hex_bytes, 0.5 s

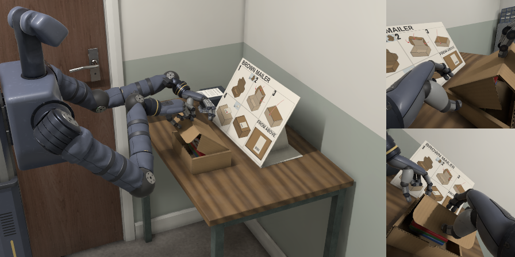R -34 979 1778, 47 86 19, 80 -50 32, 37, tips 15 20 125, 24 73 125, 6 73 125, -10 40 66, -21 39 59. L 30 1040 1905, 18 78 -60, -92 35 19, 61, tips 15 -9 125, 24 -85 125, 7 -84 125, -10 -40 66, -21 -40 59. Base. Camera 1140, 0 49 87, 100 0 0

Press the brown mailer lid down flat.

800800800800800800A0F80080080080080080080080080080080080080080080068D7B998B5C29516F95EC800800800800800800800800800800800800800800800800800800
